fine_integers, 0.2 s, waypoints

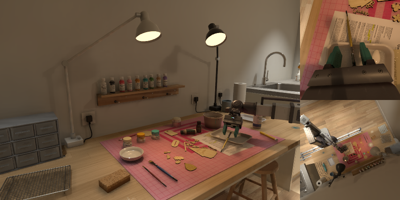R 393 -428 56, 69 25 -68, 35 -94 0, 50. Base. Camera 1351 212 488, -53 -82 -21, -84 55 -2
39349,-42811,5648,-27147,-4892,-11824,5037,0,0,0

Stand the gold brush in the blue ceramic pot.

39356,-42810,5593,-27149,-4891,-11821,5037,0,0,0
